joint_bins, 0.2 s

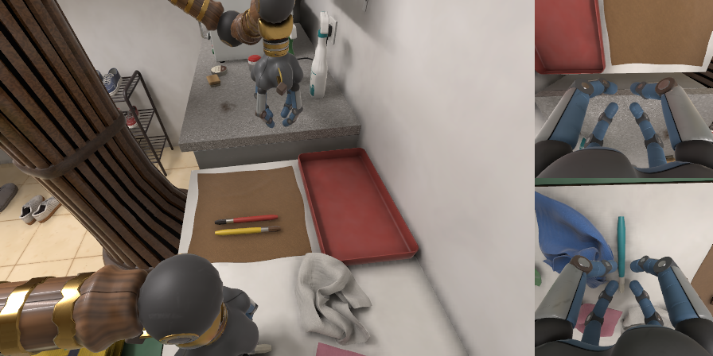R joints 58 65 -95 83 66 -82 -41, 711 -400 875, -1 0 -100, 36 93 0, 40, tips 0 -30 179, 29 0 179, 0 29 179, -29 0 179. L joints 39 49 -71 108 52 -115 122, 637 137 1010, 0 0 -100, -36 -93 0, 39, tips 0 30 179, 29 0 179, 0 -29 178, -30 0 179. Torso joints 450. Base. Camera 834 -444 1419, -26 62 -74, 94 33 -5

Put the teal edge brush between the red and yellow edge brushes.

128 128 128 126 128 129 126 51 128 128 128 128 128 128 128 128 128 128 128 128 128 128 128 128 128 128 128 51 128 128 128 128 128 128 128 128 128 128 128 128 128 128 128 128
